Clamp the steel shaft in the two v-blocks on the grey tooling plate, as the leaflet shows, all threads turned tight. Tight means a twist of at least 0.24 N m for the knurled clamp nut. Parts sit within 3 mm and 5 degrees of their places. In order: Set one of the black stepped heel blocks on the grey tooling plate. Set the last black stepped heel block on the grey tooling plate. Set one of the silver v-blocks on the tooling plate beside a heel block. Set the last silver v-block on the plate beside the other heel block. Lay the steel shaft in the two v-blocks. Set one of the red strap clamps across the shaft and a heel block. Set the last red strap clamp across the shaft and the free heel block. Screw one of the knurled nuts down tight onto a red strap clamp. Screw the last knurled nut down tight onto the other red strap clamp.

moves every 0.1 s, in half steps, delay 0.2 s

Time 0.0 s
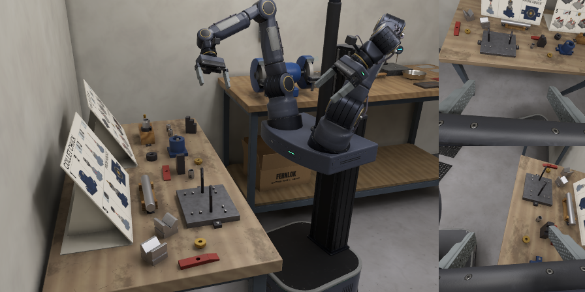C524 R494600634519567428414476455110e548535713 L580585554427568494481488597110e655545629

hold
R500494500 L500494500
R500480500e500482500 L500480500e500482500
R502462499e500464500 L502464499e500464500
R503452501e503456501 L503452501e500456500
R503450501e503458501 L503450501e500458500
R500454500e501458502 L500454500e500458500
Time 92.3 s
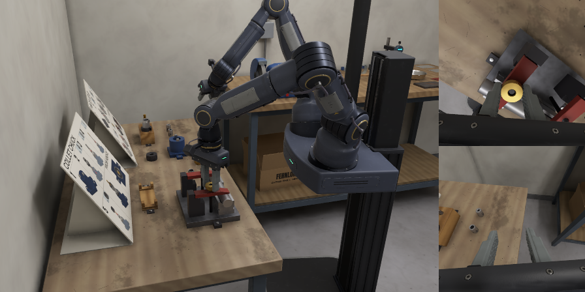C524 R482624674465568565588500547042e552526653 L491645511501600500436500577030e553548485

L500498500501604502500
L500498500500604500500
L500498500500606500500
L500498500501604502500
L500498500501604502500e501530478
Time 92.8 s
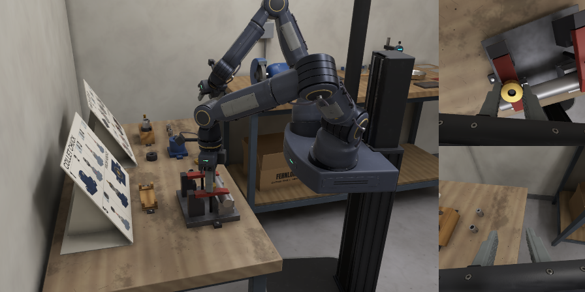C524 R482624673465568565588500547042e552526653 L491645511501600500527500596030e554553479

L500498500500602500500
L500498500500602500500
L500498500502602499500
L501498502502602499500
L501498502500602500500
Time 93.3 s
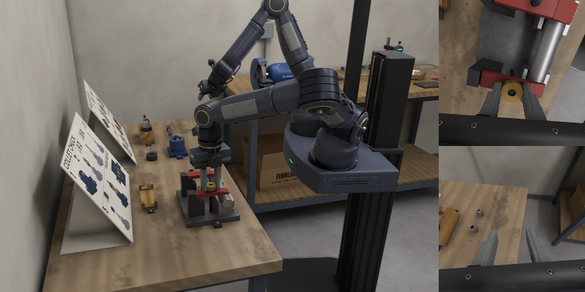C524 R482624673465568565588500547042e552526653 L491645511500600500595500531030e555560474

L501498502500604500500
L501498502500604500500e499530485
L501498502500602500500
L501498502500602500500
L501496502500600500500
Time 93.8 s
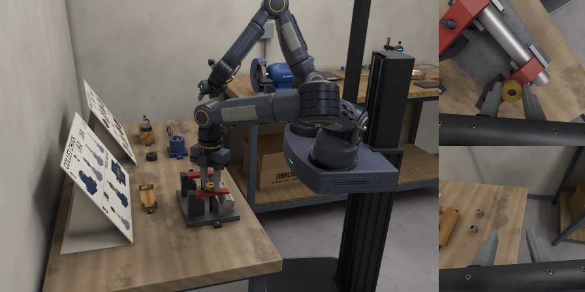C524 R482624673465568565588500547042e552526653 L491646511500600500573500432030e555568470

L501496502500602500500
L500496500500602500500
L500496500500602500500e498530488
L500496500500580500500
L500496500501538502500
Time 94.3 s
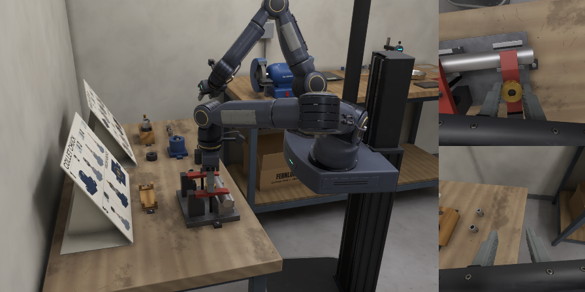C524 R482624673465568565588500547042e552526653 L491646511500600500486500401030e554574467

hold
L500496500500500500500
hold
hold
L500496500501500502513
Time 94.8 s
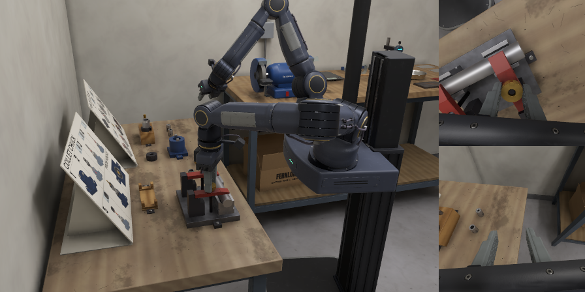C524 R482624673465568565588500547042e552526653 L491646511500600500469500405030e554575467

hold
hold
L503498501500498500500
hold
hold
L503498501500476500500
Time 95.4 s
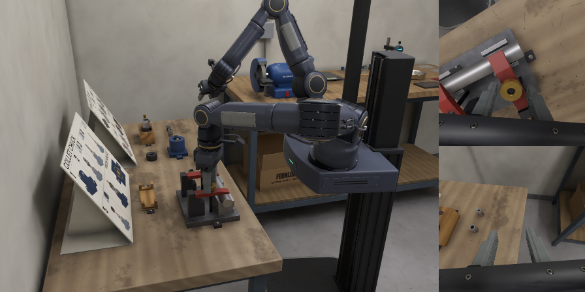C524 R482624673465568565588500547042e552526653 L490645511500600500469500405043e554575467

L503498501500436500500
L503498501500408500500
L503498501500400500500
L501498502500398500500
L501498502500398500500e497484510
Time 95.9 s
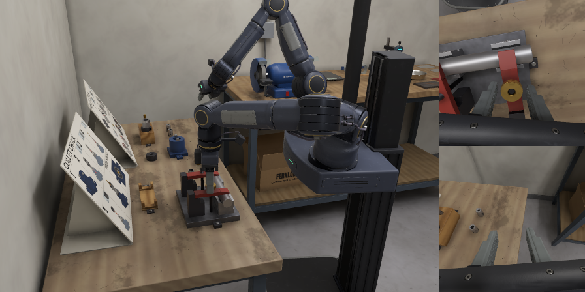C524 R482624673465568565588500547042e552526653 L491645511500600500520500402043e555570468

L502498499500396500500
L504498499500398500500
L503498501500396500500
L503500503500398500500
L501498502500400500500e498482511
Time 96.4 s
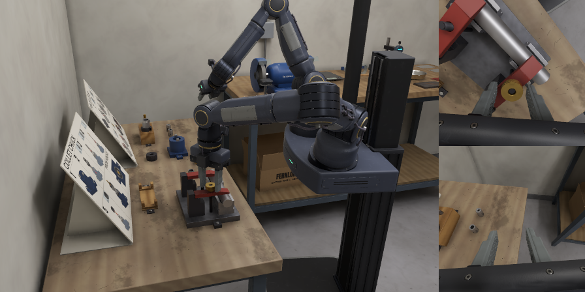C524 R482624673465568565588500547042e552526653 L491645510500600500588500452043e555566471

L503498501500400500500
L502498499500398500500
L503498501500396500500
L501498502498400501500e498482513
L503498501498400501500
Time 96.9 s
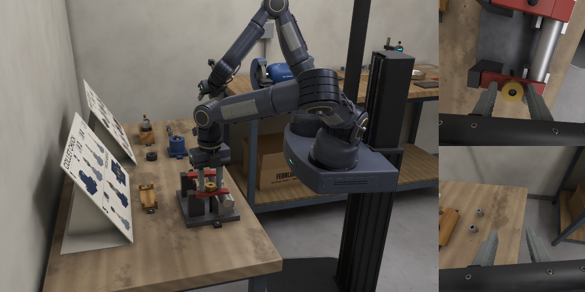C524 R482624673465568565588500547042e552526653 L491645511501600500589499546043e554559474

L503498501500398500500
L502498499500398500500
L501498502501398502500
L503498501498400501500
L503498501500398500500
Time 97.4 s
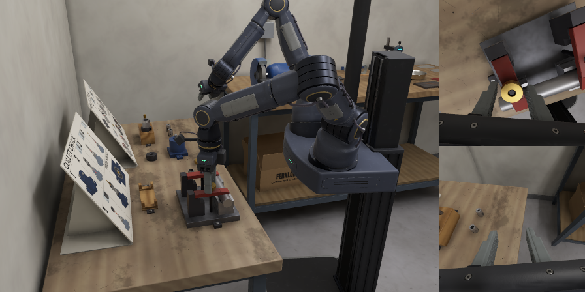C524 R482624673465568565588500547042e552526653 L491645511501600500512500599043e554554479

L500498500500398500500e497486514
L502498499500398500500
L503498501500398500500
L503498501500398500500
L503498501500398500500
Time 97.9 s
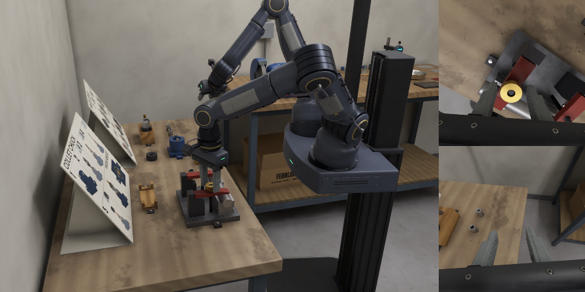C524 R482624673465568565588500547042e552526653 L490645511500600500420500559043e554547485

L503498501500396500500
L503498501500396500500
L503498501500420500500
L502498499500462500500
hold
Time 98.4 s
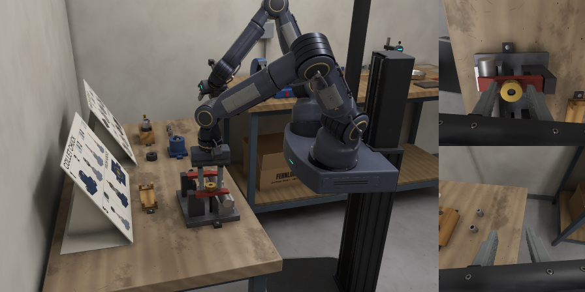C524 R482624673465568565588500547042e552526653 L491645511500600501403500477043e553543490

hold
hold
L501498502500500500460
L501500502500500500460
L503500501500500500460
hold
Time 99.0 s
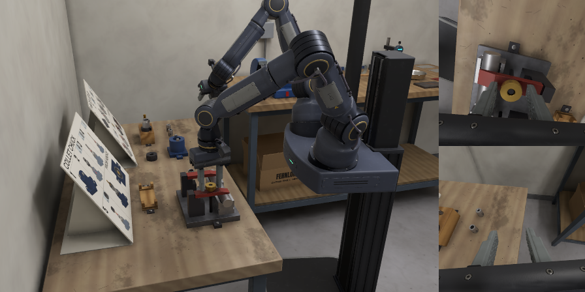C524 R482624673465568565588500547042e552526653 L490645511500600501408500460043e553543491

L502498499498500501463
L500498500
L500498500500524500500
L500498500500564500500e501516480
L500498500500594500500
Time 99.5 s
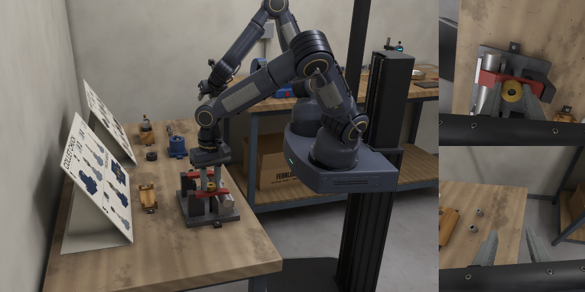C524 R482624674465568565588500547042e552526653 L491645511500600500406500467030e553543491

L500498500500604500500
L500498500500602500500
L500498500500602500500
L500498500501604502500
L500498500501602502500
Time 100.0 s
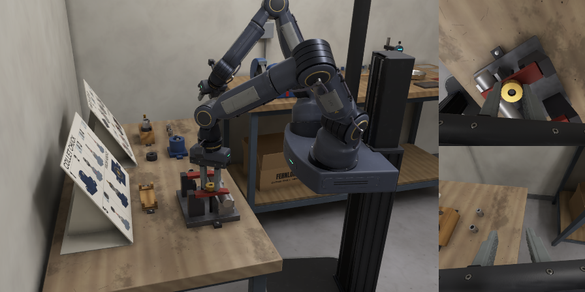C524 R482624673465568565588500547042e552526653 L491646511500600500412500547030e553547486

L500498500500604500500
L500498500500604500500e500526477
L500498500501602502500
L500500500501602502500
L500500500500604500500
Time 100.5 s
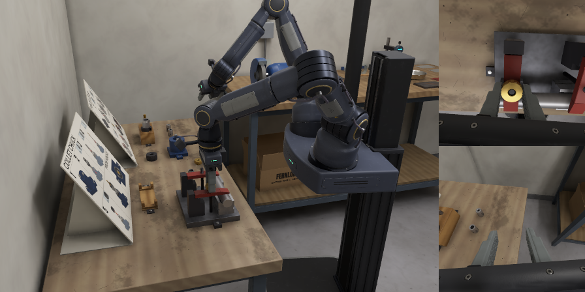C524 R482624673465568565588500547042e552526653 L491646511500600500498500600030e554553480

L500500500500606500500
L500500500502604499500
L500500500502602499500
L500500500500602500500e500528481
L500500500501604502500
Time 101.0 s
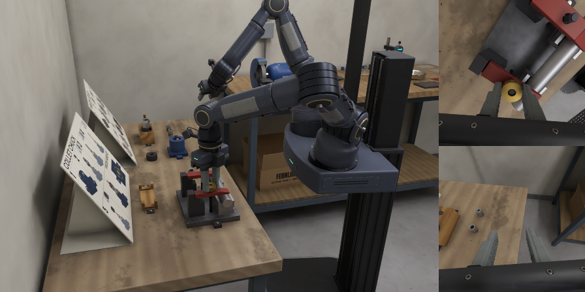C524 R482624674465568565588500547042e552526653 L491646511500600500582500558030e554558475

L500500500502602499500
L501500502500604500500
L501500502500606500500
L501500502500602500500e498532484
L501500502500602500500
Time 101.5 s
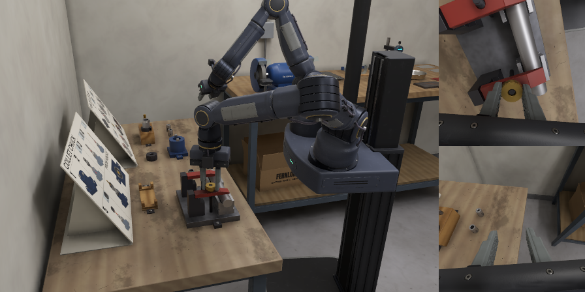C524 R482624673465568565588500547042e552526653 L491646511500600500594499465030e554565471

L501500502500604500500
L501500502500606500500
L500500500500602500500
L500500500500602500500
L500500500500604500500e498528490
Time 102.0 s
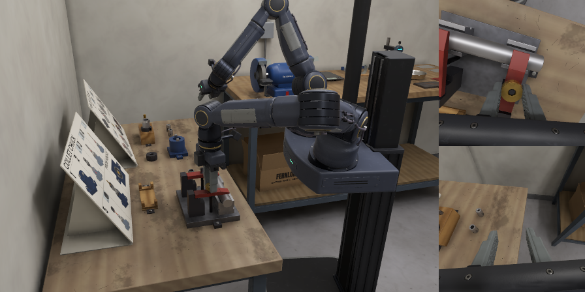C524 R482624673465568565588500547042e552526653 L491646511500600500534500406030e554570469

L500500500500578500500
L500500500500538500500
hold
hold
L500500500500500500513
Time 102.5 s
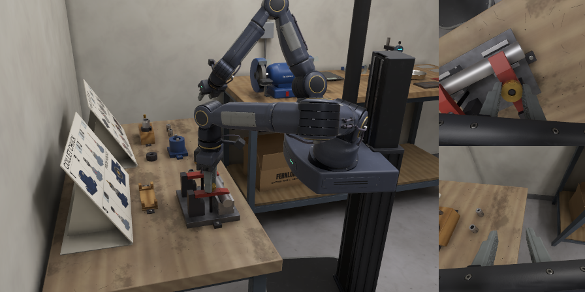C524 R482624673465568565588500547042e552526653 L491646511500600500469500405030e554575467

hold
hold
hold
L503500501
hold
L503498501500492500500
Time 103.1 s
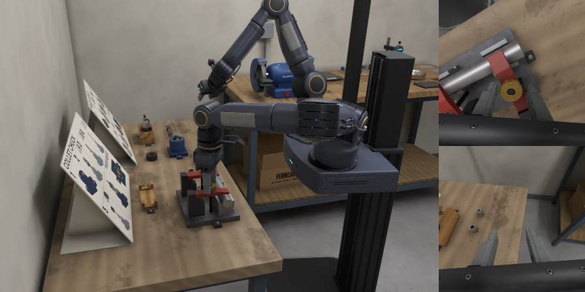C524 R482624673465568565588500547042e552526653 L490646511500600500469500405043e554575467

L503498501500456500500
L503498501500418500500
L503498501500400500500
L503498501500398500500e500484506
L501498502501400502500
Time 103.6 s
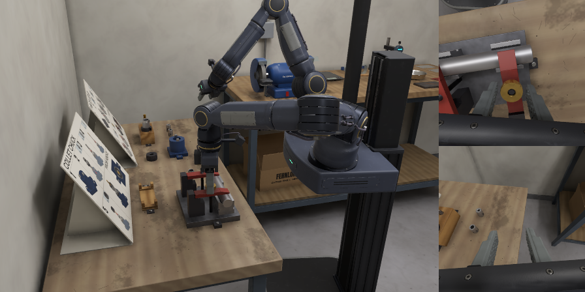C524 R482624673465568565588500547042e552526653 L491646511500600500511500401043e554573468

L503500501500398500500
L503498501500398500500
L503498501500396500500
L503498501500398500500e499484509
L503498501500398500500
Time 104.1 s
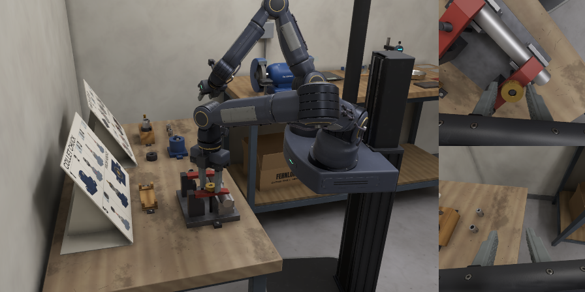C524 R482624673465568565588500547042e552526653 L491646511500600500588500452043e554567470

L500498500500398500500
L501498502498398501500
L503500501498398501500
L503498501501398502500
L502498499501398502500e500484511
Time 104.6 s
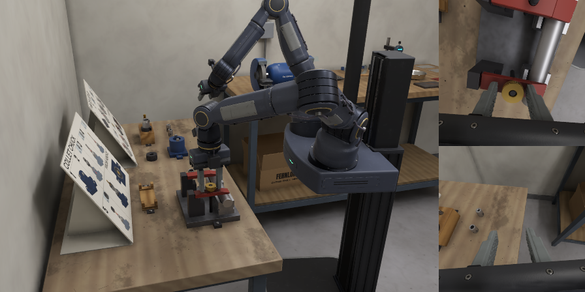C524 R482624673465568565588500547042e552526653 L491646511501600500584500554043e554559475

L503498501500398500500
L503500501500398500500
L501498502500400500500
L503498501500400500500
L502498499498398501500
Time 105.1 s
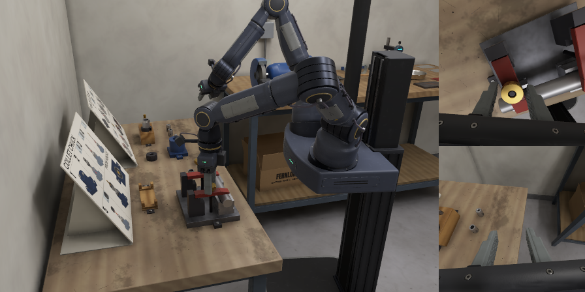C524 R482624673465568565588500547042e552526653 L491646511500600500513500599043e554555478

L503498501500398500500
L501498502500398500500e497488514
L502498499500400500500
L502500499500398500500
L503498501500396500500
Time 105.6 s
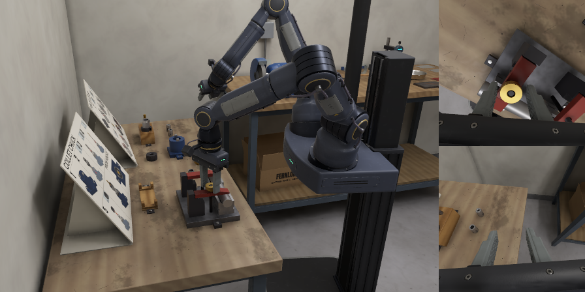C524 R482624673465568565588500547042e552526653 L491646511500600500420500560043e553549484

L501498502500398500500
L503498501500400500500
L502498499500406500500
L503498501500440500500
L501498502500480500500
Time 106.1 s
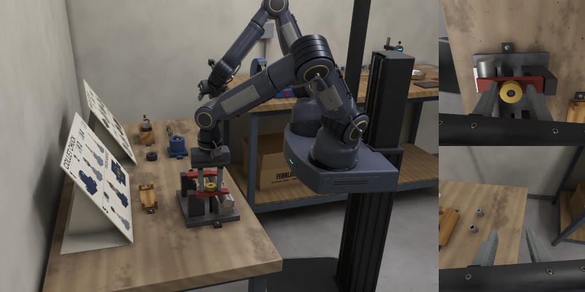C524 R482624673465568565588500547042e552526653 L491646511500600500403500477043e553545489

hold
L502500499
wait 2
L503498501500500500460
L503498501500500500460
L503498501500500500460
hold
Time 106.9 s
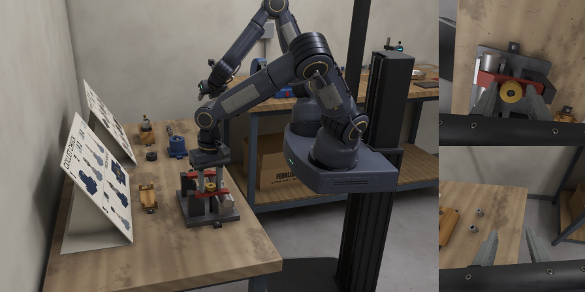C524 R482624673465568565588500547042e552526653 L490646511500600500408500461043e552544490

L502498499498500501468
hold
L500498500500524500500
L500498500500564500500
L500498500501592502500
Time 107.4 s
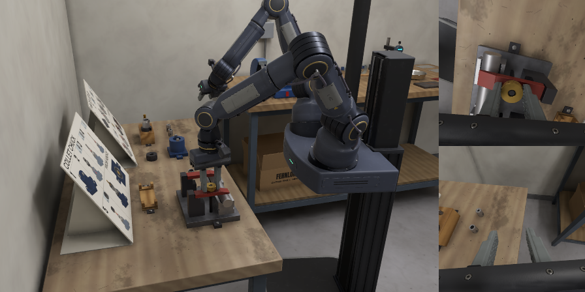C524 R482624674465568565588500547042e552526653 L491646511500600500408500461030e552543491

L500498500501604502500e503520473
L500498500501602502500
L500498500501602502500
L500498500501602502500
L500498500499606503500
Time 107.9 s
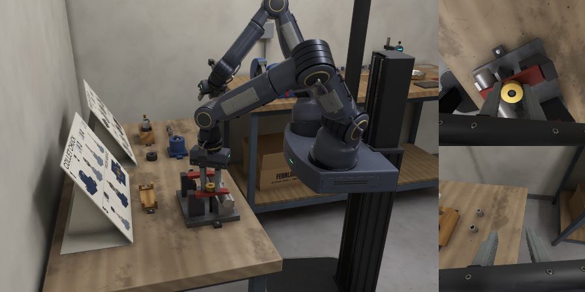C524 R482624673465568565588500547042e552526653 L491646511501600500408500539030e553547485

L500498500501604502500
L500498500500602500500
L500498500500602500500e503526478
L501498502501606502500
L501498502501602502500
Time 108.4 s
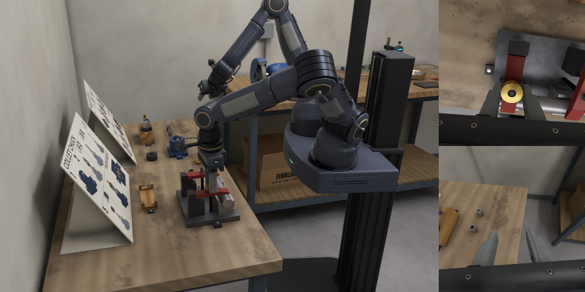C524 R482624673465568565588500547042e552526653 L491646511501600500479500598030e553552481

L501498502500604500500
L501498502500602500500
L501498502502602499500
L501498502502602499500e501528480
L501498502501602502500
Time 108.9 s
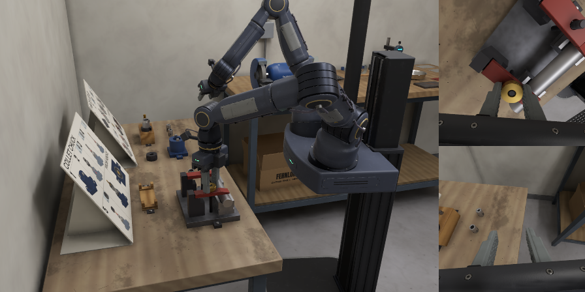C524 R482624673465568565588500547042e552526653 L491647511500600499576500565030e554559475

L501498502501602502500
L503498501500602500500
L503498501500604500500
L503498501500602500500e497528486
L503498501500602500500
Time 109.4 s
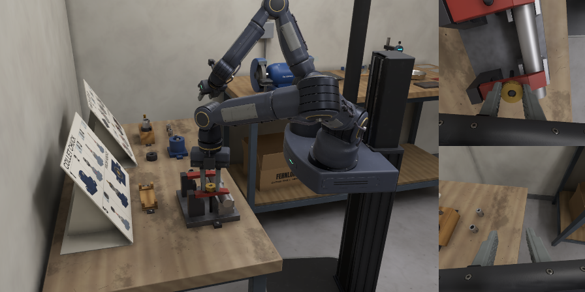C524 R482624673465568565588500547042e552526653 L491647511500600500599500484030e554564472

L503496501500602500500
L503496501500602500500
L503496501500602500500e497528491
L503496501500604500500
L503498501500602500500
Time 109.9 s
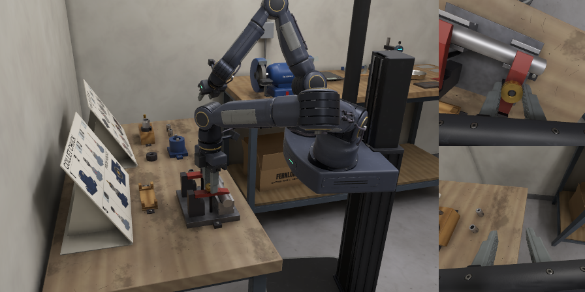C524 R482624673465568565588500547042e552526653 L491647511500600500543500410030e555570468

L503498501500580500500
L503498501500536500500
L503498501500510500500
hold
hold
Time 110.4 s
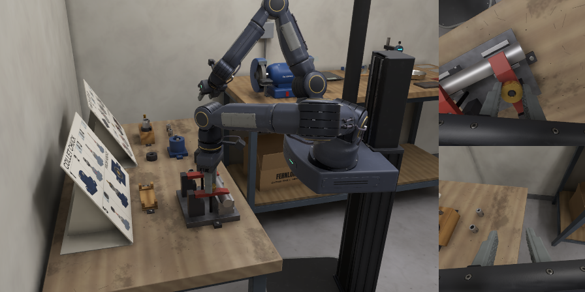C524 R482624673465568565588500547042e552526653 L491647511500600500470500405030e554575467

hold
hold
L503496503
hold
hold
L503496503500500500513
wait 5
L502500499500476500500
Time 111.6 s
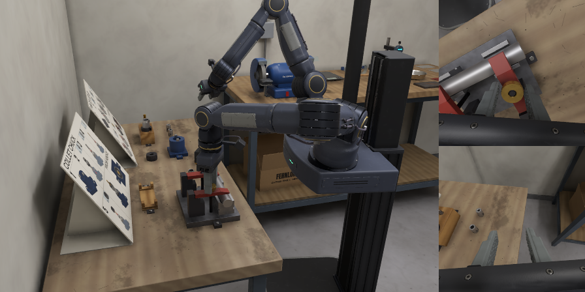C524 R482624673465568565588500547042e552526653 L491646511500600500469500405043e555575467

L502500499500436500500
L503498501500408500500e498486507
L501498502500398500500
L501498502500398500500
L503498501500396500500
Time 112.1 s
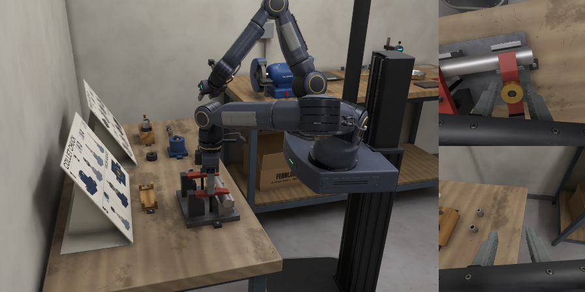C524 R482624673465568565588500547042e552526653 L491646511500600500510500401043e555572467

L503498501500400500500e499482509
L502498499500396500500
L501498502500398500500
L503498501500398500500
L503498501500398500500e500482511
